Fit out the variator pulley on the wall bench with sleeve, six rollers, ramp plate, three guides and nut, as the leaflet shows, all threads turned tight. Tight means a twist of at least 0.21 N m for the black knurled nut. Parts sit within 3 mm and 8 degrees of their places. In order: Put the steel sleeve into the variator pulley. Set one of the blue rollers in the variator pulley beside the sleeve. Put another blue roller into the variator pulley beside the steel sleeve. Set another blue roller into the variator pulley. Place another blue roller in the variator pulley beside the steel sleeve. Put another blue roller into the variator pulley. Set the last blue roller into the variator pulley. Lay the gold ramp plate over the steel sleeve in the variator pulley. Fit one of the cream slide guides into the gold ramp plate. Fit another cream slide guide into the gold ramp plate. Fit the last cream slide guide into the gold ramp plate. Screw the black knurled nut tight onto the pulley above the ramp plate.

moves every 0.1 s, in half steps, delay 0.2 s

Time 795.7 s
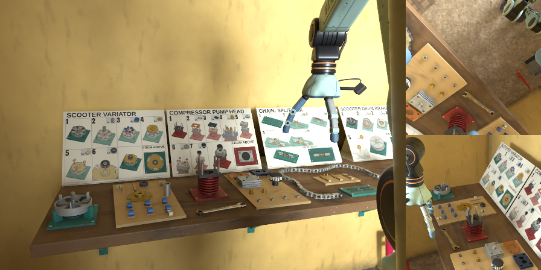C511 R579535441499600500420500440142t500418647i571541647m429541647e570448358

hold
B504499498
B513498494
B525495489
B538492484
B549490480
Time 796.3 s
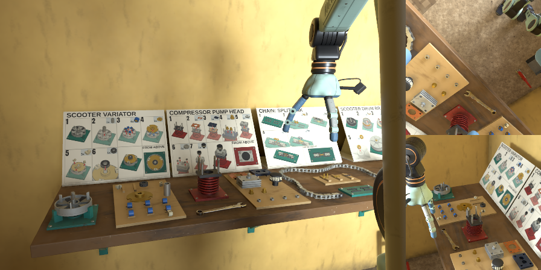C511 R579535445499600500419500442142t500418647i571541647m429541647e568448363

B555489477
B560488474
B562487473
B560487474
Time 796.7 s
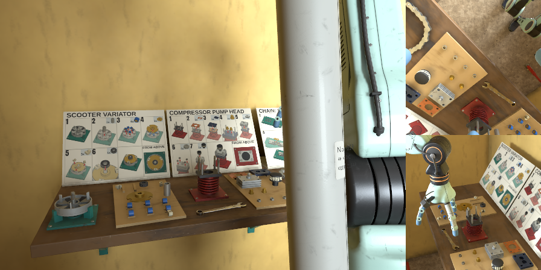C511 R576535467499600500415500448142t500418647i571541647m429541647e560448385

B557488475
B550489478
B542491482
B531494487
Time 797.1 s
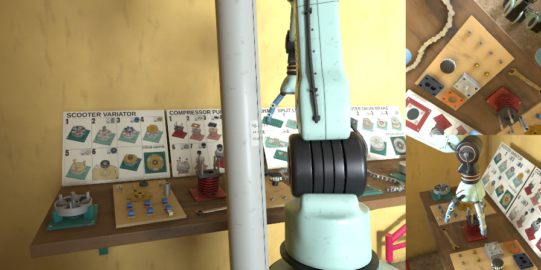C511 R576535490499600500411499454142t500418647i571541647m429541647e553448409

B518497492
hold
hold
hold
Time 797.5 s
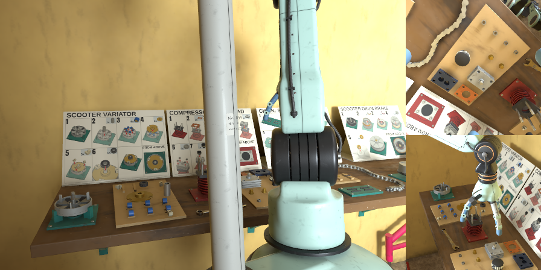C511 R576535499500600500410499457142t500418647i571541647m429541647e551448418

hold
hold
hold
hold
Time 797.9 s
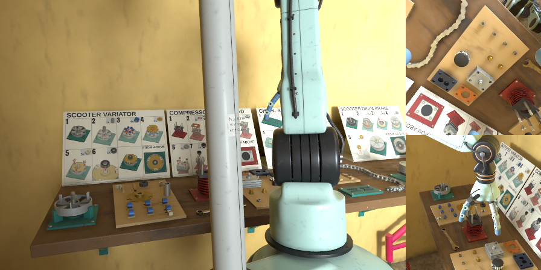C511 R576535498499600500410500457142t500418647i571541647m429541647e551448417

R488502497t500502500i498499500m502499500
R470508496t500512500i490494500m510494500
R450512494i490494500m510494500
R433516491t500510499i491495499m509495499
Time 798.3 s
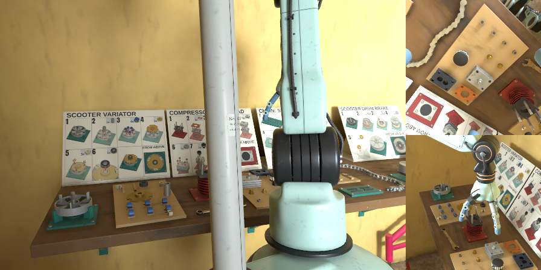C511 R573536497500600500410500457139t500422647i567539647m433539647e551448417

R427516490t500507499i491495499m509495499
R425518489t500506500i490495500m510495500
R424518491t500505500i489494500m511494500
R424518491t500506500i489494500m511494500
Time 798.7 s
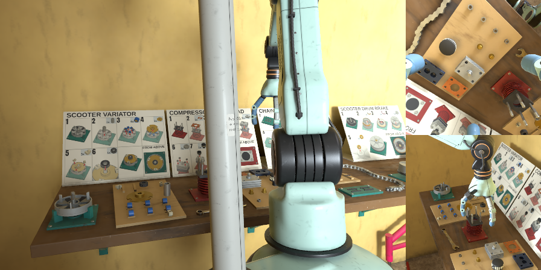C511 R558539495500600500410500457111t500435646i554531646m446531646e548447414

R424518491t500507500i490494500m510494500
R424518488t500508500i490494500m510494500
R425516489t500509500i490494500m510494500
R425516489t500509500i490494500m510494500
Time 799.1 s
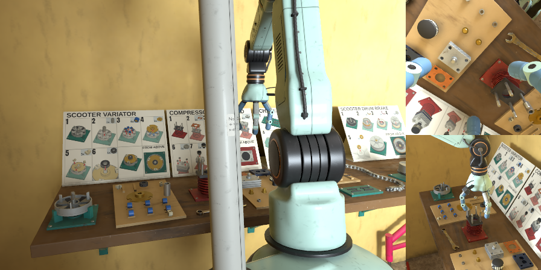C511 R541543493500600500410500457086t500443646i542524647m458524647e546447413

R424518491t500509500i490494500m510494500
R424518491t500512500i490494500m510494500
R424518491t500512500i490494500m510494500
R427518490t500512500i496497500m504497500
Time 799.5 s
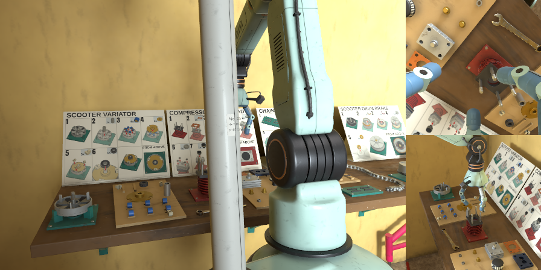C511 R524547491500600500410500457060t500455647i530517647m470517647e544448414

R427518490t500512500i496497500m504497500
R424518491t500506500i499499500m501499500
R424518491t500505499i490494497m510494497
R427520490t500504500i499500500m501500500
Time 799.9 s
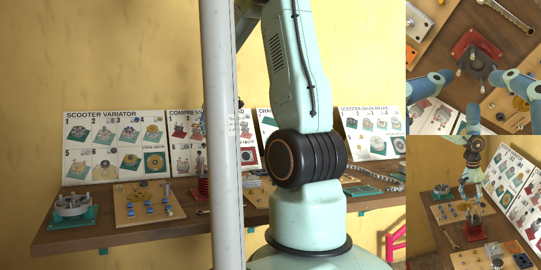C511 R508551489500600500410500457041t500470647i524513647m476513647e540449418

R427522490t500506498i493496497m507496497
R427524490t500513495i486493493m514492493
R426526492t500501501i503502501m497502501
R424532491
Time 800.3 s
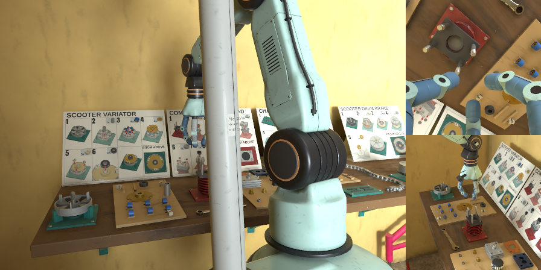C511 R492556487500600500410500457022t500477644i515509643m485509643e534452423

R423546490t500494503
R427558490
R448568493502500501500
R472574496
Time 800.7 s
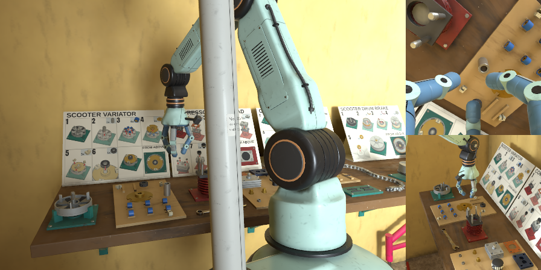C511 R475566485501600499410500457035t500474647i522513646m478513646e525458429

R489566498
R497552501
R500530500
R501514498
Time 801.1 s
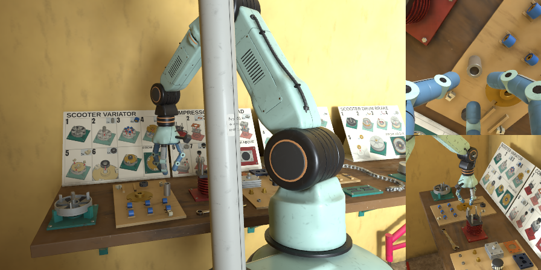C511 R472580484500600500410500457036t500474647i522513646m478513646e519463434

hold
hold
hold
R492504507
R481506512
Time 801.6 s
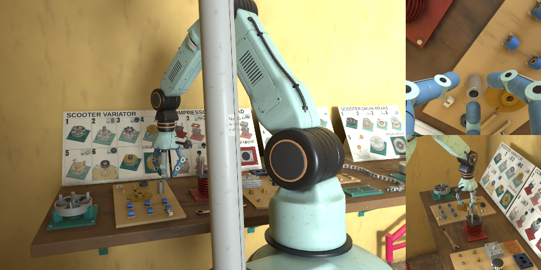C511 R472581484500600500410500457036t500474647i522513646m478513646e518463435

R475512515
R474516517
R480522514
R490524506
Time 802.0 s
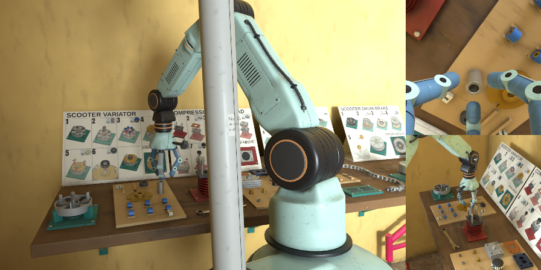C511 R468583487500600500410500457036t500474647i522513646m478513646e515467438

R496522502
R500520500
R500516500
R500510500
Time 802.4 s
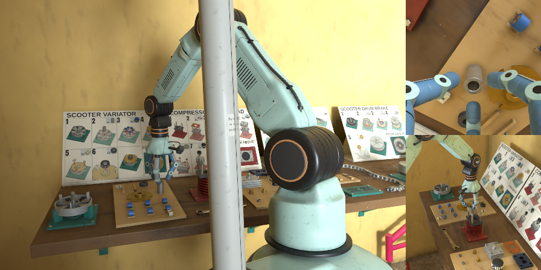C511 R466588488500600500410500457036t500474647i522513646m478513646e512470440

hold
hold
Rt500505500i496498500m504498500
hold
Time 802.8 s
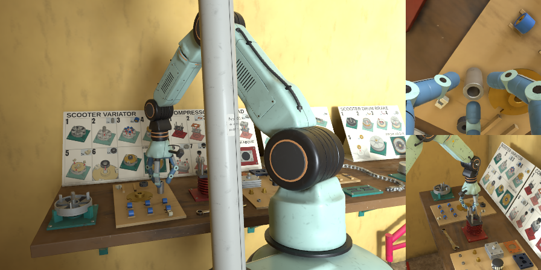C511 R466590488500600500410500457036t500474647i522513646m478513646e512471441

Rt500505500i496498500m504498500
Rt500505500i496498500m504498500
Rt500505500i496498500m504498500
Rt500505500i496497500m504498500
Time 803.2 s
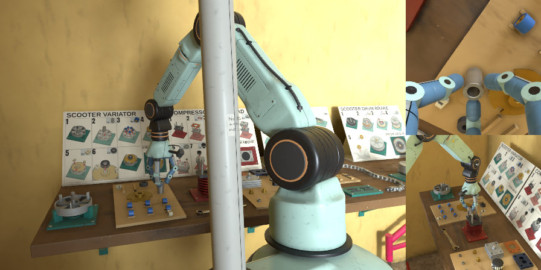C511 R466590488500600500410500457025t500480647i518511646m482511646e512470440

Rt500500499i496497500m502499500
Rt500503499i497498499m503498499
Rt500507497i492496496m508495496
Rt500511495i488493493m513492493
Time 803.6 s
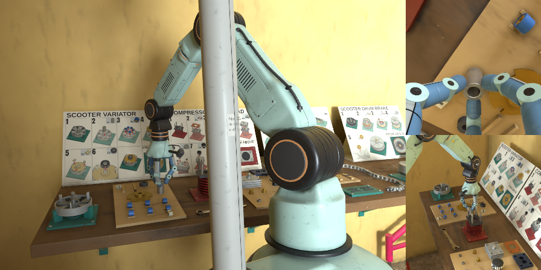C511 R466590488500600500410500457021t500482647i516509647m483510647e512470440

Rt500511495i487493492m514492492
hold
Ri488493493m513492493
hold
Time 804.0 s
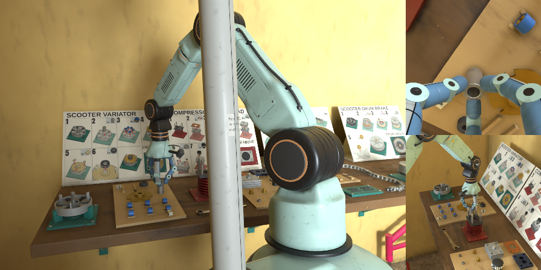C511 R466590488500600500410500457018t500484646i515509646m485509646e512471441

hold
R500484500
R498464499
R487442490
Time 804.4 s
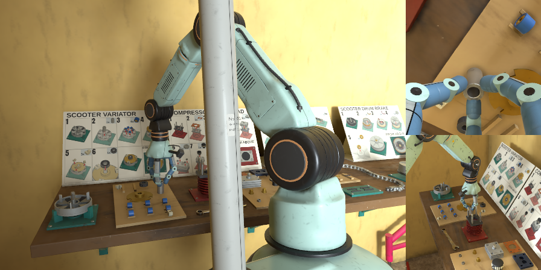C511 R466589488500600500410500457018t500484646i515508646m485509646e512470440

R474426478
R452426463
R433438448
R419450440
